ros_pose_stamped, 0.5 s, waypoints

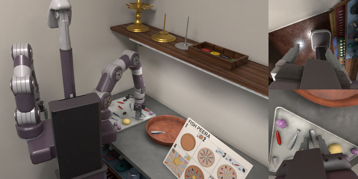R 227 -523 23, 0 1 -100, -73 68 1, 35. L 293 128 137, -1 0 -100, -26 -97 0, 94. Base. Camera -1173 246 1118, 78 -40 -48, -45 -89 3
right_pose: {position: {x: 0.2269, y: -0.5228, z: 0.0231}, orientation: {x: -0.400, y: 0.916, z: 0.004, w: 0.002}}
right_gripper: {position: 0.0351}
left_pose: {position: {x: 0.2931, y: 0.1280, z: 0.1365}, orientation: {x: 0.991, y: -0.132, z: -0.003, w: 0.001}}
left_gripper: {position: 0.0940}
base: {forward: 0.0000, left: 0.0000, turn_left: 0.000}

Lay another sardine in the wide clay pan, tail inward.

right_pose: {position: {x: 0.2265, y: -0.5226, z: 0.0194}, orientation: {x: -0.400, y: 0.916, z: 0.003, w: 0.002}}
right_gripper: {position: 0.0171}
left_pose: {position: {x: 0.2932, y: 0.1281, z: 0.1365}, orientation: {x: 0.991, y: -0.132, z: -0.003, w: 0.001}}
base: {forward: 0.0000, left: -0.0001, turn_left: 0.000}
